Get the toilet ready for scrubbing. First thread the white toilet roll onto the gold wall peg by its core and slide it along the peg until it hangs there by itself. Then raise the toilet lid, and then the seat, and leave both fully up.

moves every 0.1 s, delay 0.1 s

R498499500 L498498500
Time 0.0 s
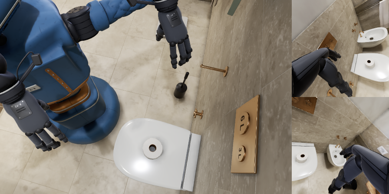C568 R432633285500600500550500414096t517487622i529606624m506607625r482607621e355586260 L518630346500600500450500586096t517513622i529394623m506393625r482393621e508634424

R499502500e505510495 L499502500e503505497
R500510499e511525488 L500514499502500501500e505516492
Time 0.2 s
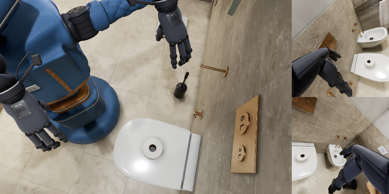C568 R431633285500600500550500414096t517487622i529606624m506607625r482607621e355586260 L518630346500600500450500586096t517513622i529394623m506393625r482393621e509634424

R500519498e514536484 L500523498e507526488
R499521499e514537485 L500520499e508531487
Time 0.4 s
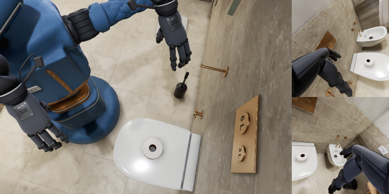C568 R432636284500600500550500414096t517487622i529606623m506607625r482607621e357591257 L518635345499600502450498586096t517513622i529394623m506393625r482393621e509637423

R498517501e514531489 L498511502498500499500e507528487
R497509503e511522492 L496504503e506521489
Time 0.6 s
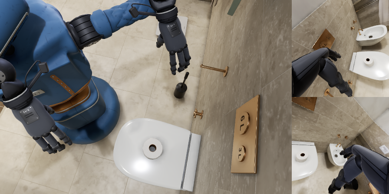C568 R432641284500600500550500414096t517487622i529606623m506607625r482607621e360600254 L519639345499600502450498586096t517513622i529394623m506393625r482393621e511644420

R497501504e506512496 L496499503e503510493
Le502503496
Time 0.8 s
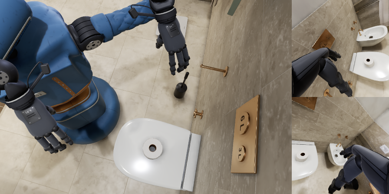C568 R432643284500600500550500414096t517487622i529606623m506607625r482607621e362605252 L518640346499600500450499586096t517513622i529394623m506393625r482393621e512649417

hold
hold
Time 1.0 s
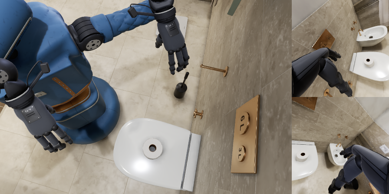C568 R431643285500600500550500414096t517487622i529606623m506607625r482607621e363605252 L518640346499600500450499586096t517513622i529394623m506393625r482393621e513650416

hold
Li500499500
Lt500505498i501493497m500497498r500499500
Lt500514493i502486492m500489494r499493496
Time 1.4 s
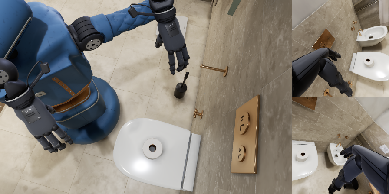C568 R432643285500600500550500414096t517487622i529606623m506607625r482607621e363605252 L518640346499600500450499586096t517513622i529394623m506393625r482393621e513650416

Lt500520488i502480487m500483489r499487492
Lt500519487i502483488m500483488r498484489
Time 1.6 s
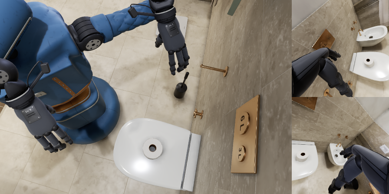C568 R432643285500600500550500414096t517487622i529606623m506607625r482607621e363605252 L518640346499600500450499586096t517517620i530389621m506390622r482391620e513650416

Lt500512490i501488489r498484488
Li501493493m500491493
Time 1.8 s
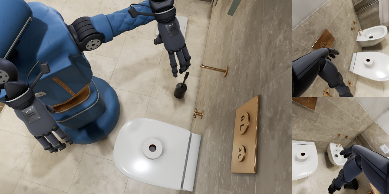C568 R432643285500600500550500414096t517487622i529606623m506607625r482607621e363605252 L518640346499600500450499586096t517528615i531376613m506378615r481381614e513650416

Li500497496r499493494
hold
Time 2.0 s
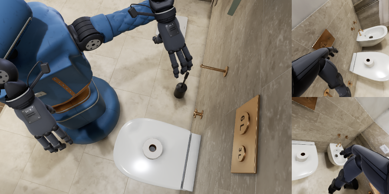C568 R432643285500600500550500414096t517487622i529606623m506607625r482607621e363605252 L518640346499600500450499586096t517536607i532371608m506372610r480372607e513650416

L498503499499501499500t500496503i499507506m500506505r501506505
L497515494499503499500i499506505m500506505r501506505
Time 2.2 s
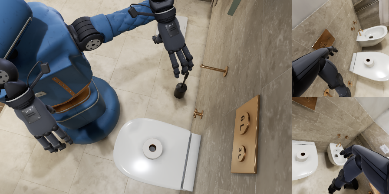C568 R432643285500600500550500414096t517487622i529606623m506607625r482607621e363605252 L518640346499600500450499586096t517537607i532370607m506369608r480370605e513650416

L497528489498505499500t500495503i499506504m500506504r501506505
L497537485497507499500t500497504i500503502m500503502
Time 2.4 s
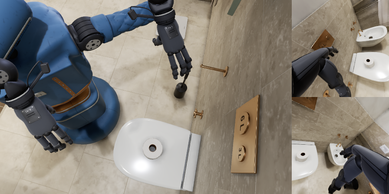C568 R432643285500600500550500414096t517487622i529606623m506607625r482607621e363605252 L518643345500600500452500587096t517534608i531375611m506374612r480374609e512653417

L496543483497508499500t500498501i500503502m500502501
L495546481498509499500t500501500i500499500m500501501
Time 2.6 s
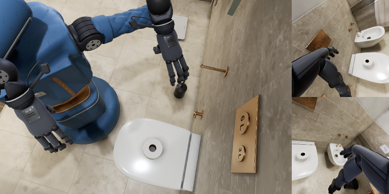C568 R432643285500600500550500414096t517487622i529606623m506607625r482607621e363605252 L517651341501600498456503590096t517532610i531377612m506376613r480376610e511660417

L495546480497509499500t500499501i500500501e487527507
L495546479497509499500t500499502i500499500e487523507
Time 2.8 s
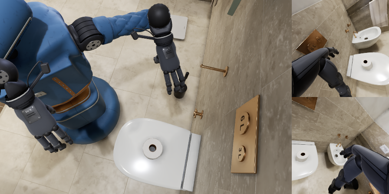C568 R432643285500600500550500414096t517487622i529606623m506607625r482607621e363605252 L517662337501600496462504593096t517532611i531378613m506377614r480377610e509667418

L495546478497509499500
L496545476498509499500
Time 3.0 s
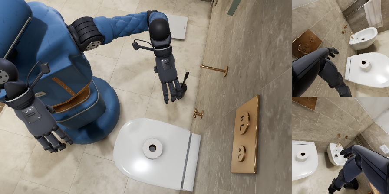C568 R432643285500600500550500414096t517487622i529606623m506607625r482607621e363605252 L516673332501600494469506595096t517531612i531377613m506377614r480377610e506673419

L496545476498510500500
L496545475498510500500
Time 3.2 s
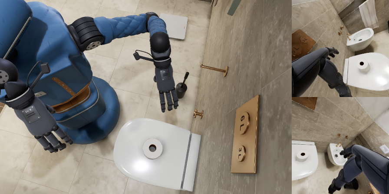C568 R432643285500600500550500414096t517487622i529606623m506607625r482607621e363605252 L515683326501600493476507597096t517530613i531377613m506377614r480377611e504676420

L495544474498509499500
L495543472498509499500
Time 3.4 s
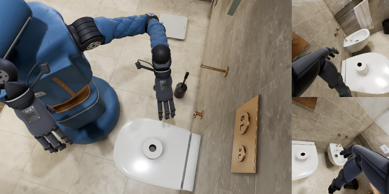C568 R432643285500600500550500414096t517487622i529606623m506607625r482607621e363605252 L514693321500600491484509598096t517531613i531377613m506377614r480377611e504677420

L496542471498510499500
L496540471498510499500e510504479
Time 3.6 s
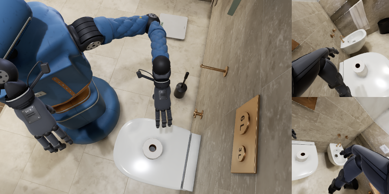C568 R432643285500600500550500414096t517487622i529606624m506607625r482607621e363605252 L513706313500600490493510599096t517531613i531377613m506377614r480377611e507675416

L496539471498509499500e505520473
L496539469499509499500e499532467
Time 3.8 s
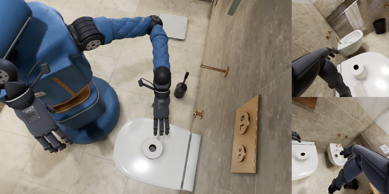C568 R432643285500600500550500414096t517487622i529606623m506607625r482607621e363605252 L512713308500599490499510599096t517531613i531377613m506377614r480377611e508676413

L496538467499510499500e495536463
L495536466499510499500e493534460
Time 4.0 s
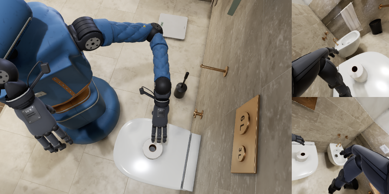C568 R432643285500600500550500414096t517487622i529606623m506607625r482607621e363605252 L511722301499599489506511599096t517531613i531377613m506377614r480377611e508683407

L495534468500510499500e492530460
L495529471500509499500e492523464
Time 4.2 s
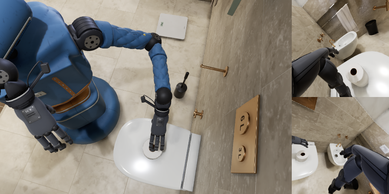C568 R432643285500600500550500414096t517487622i529606624m506607625r482607621e363605252 L510731294499599489514511598096t517531613i531377613m506377614r480377611e506691398

L495522476500507500500
L497516482500504500500
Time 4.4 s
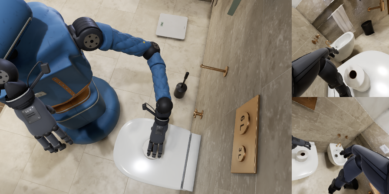C568 R432643285500600500550500414096t517487622i529606623m506607625r482607621e363605252 L509738287498599489521511597096t517531613i531377613m506377614r480377611e504696391

L498510488500503499500
L499504495
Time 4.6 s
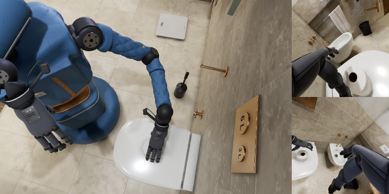C568 R432643285500600500550500414096t517487622i529606623m506607625r482607621e363605252 L508742283497599490525511596096t517531613i531377613m506377614r480377611e503698385

L499499499
hold
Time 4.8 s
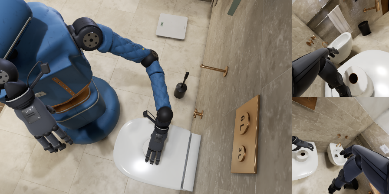C568 R432643285500600500550500414096t517487622i529606624m506607625r482607621e363605252 L508743281498599490526510596096t517531613i531377613m506377614r480377611e503699384

hold
hold
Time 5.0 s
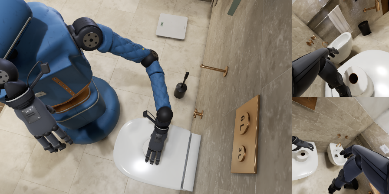C568 R432643285500600500550500414096t517487622i529606623m506607625r482607621e363605252 L508743281498599490526510596096t517531613i531377613m506377614r480377611e503699384

hold
L499497501
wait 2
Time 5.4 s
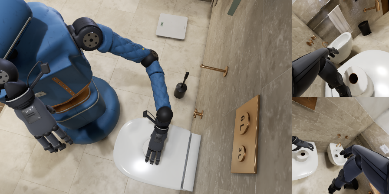C568 R432643285500600500550500414096t517487622i529606623m506607625r482607621e363605252 L508743281498599490526510596096t517531613i531377613m506377614r480377611e503699384

L499498501
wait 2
L498509500
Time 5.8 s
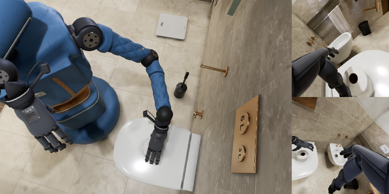C568 R432643285500600500550500414096t517487622i529606623m506607625r482607621e363605252 L508743281498599490526510596096t517531613i531377613m506377614r480377611e503699384

L496523500500500501500
L495534501
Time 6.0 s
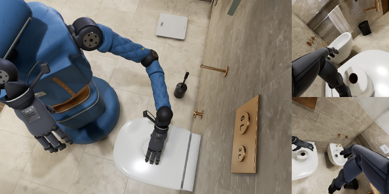C568 R432643285500600500550500414096t517487622i529606624m506607625r482607621e363605252 L508744281498599490526510596096t517531613i531377613m506377614r480377611e502699384

L496538500
L497536500
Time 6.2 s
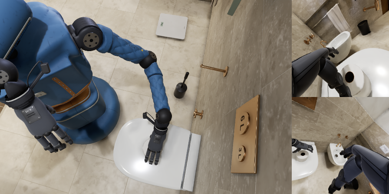C568 R432643285500600500550500414096t517487622i529606624m506607625r482607621e363605252 L507752281497599490526511596096t517531613i531377613m506377614r480377611e500702383

L497532500t500499501i500503502m500501501r500502501
L498525501t500492504i499509506m500507505r501507505
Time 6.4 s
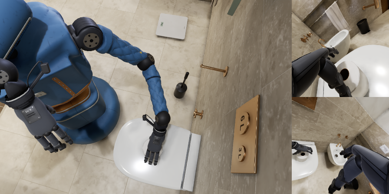C568 R432643285500600500550500414096t517487622i529606623m506607625r482607621e363605252 L506761281497599490526511596096t517531613i531377613m506377614r480377611e498704382

L499518501t500487506i498514508m500512508r501512508
L500510500i499513508m500512508r501512508
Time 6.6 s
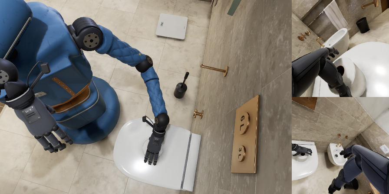C568 R432643285500600500550500414096t517487622i529606623m506607625r482607621e363605252 L506767281497599490526511596096t517529614i531380615m506378615r481379612e496706381

L499503500t500505497i499511506m500512506r501512506
Lt500507497i500502501m500500499r500505503
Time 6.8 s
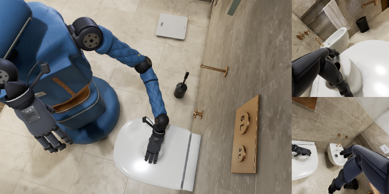C568 R432643285500600500550500414096t517487622i529606623m506607625r482607621e363605252 L506770281497599490526511596096t517521617i530388620m506386621r481387618e495707380

Lt499497502i500505501m500500498
Lt500481509i500505501m500499498r500499500
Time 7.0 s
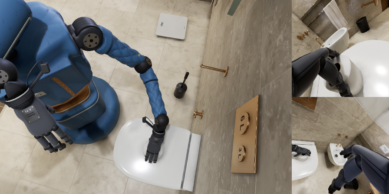C568 R431643285500600500550500414096t517487622i529606623m506607625r482607621e363605252 L506770281497599489526511596096t517527614i529391622m506390623r482393621e495707380

Lt499479508i500511502m500506501
R498498501 Lt500485505i500510502
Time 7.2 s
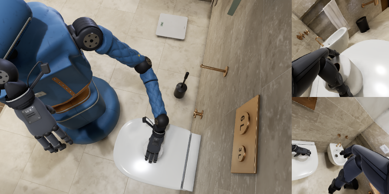C568 R432643285500600500550500414096t517487622i529606623m506607625r482607621e363605252 L506770281497599490526511596096t516518620i529393622m506388621r482392621e495707380

Lt500482504i499519506m500514505r500505500
Lt501478504i499520506m500517504r501509500
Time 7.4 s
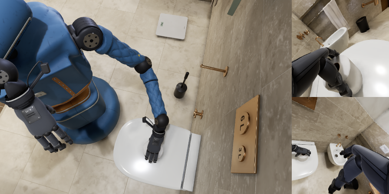C568 R432643285500600500550500414096t517487622i529606623m506607625r482607621e363605252 L506770281497599490526511596096t516514621i529395622m506390621r482392621e495707380

Li499520505r501510500
Lt501480503i499520503m500513501r501508500
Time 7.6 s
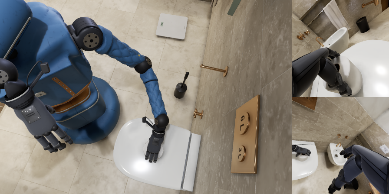C568 R431643285500600500550500414096t517487622i529606623m506607625r482607621e363605252 L506770281497599489526511596096t516510622i529397624m506395624r482397621e495707380

L500494502i499519503
L500484502i499516502
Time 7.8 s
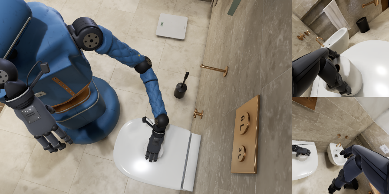C568 R431643285500600500550500414096t517487622i529606623m506607625r482607621e363605252 L506770281497599489526512596092t516508622i528401625m506398625r483403621e495707380

L500472503500499499500
L501464507499499497500
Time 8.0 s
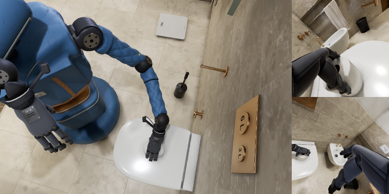C568 R432643285500600500550500414096t517487622i529606623m506607625r482607621e363605252 L506767282497599490526511596089t516508622i528404626m506400625r483404621e496706381

L504464519496498493500t501481502i500511501m500507500
L507468531493496489500
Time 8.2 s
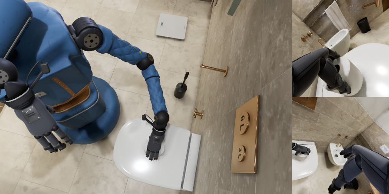C568 R432643285500600500550500414096t517487622i529606623m506607625r482607621e363605252 L507760283499599489525511596087t516507623i528406626m506401625r483405621e498704385

L508475538491495487500t501474504i499518499m500514499r500503500
L508480540491496486500t501474504i499518499m500515499r501508500
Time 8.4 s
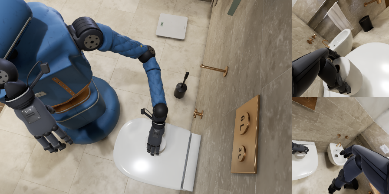C568 R432643285500600500550500414096t517487622i529606623m506607625r482607621e363605252 L509753289508598484523514596086t516506623i528406626m506401625r483405621e499700395

L508483541491496485500
L508483541491495485500i499515500r500504501e481487548
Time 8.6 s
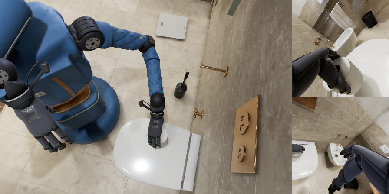C568 R431643285500600500550500414096t517487622i529606623m506607625r482607621e363605252 L511748298519596477522519596085t516506623i528408625m506402624r483407621e499695407

L508484541491495486500t501474503i500515500r500504501e472493545
L509485541491495486500
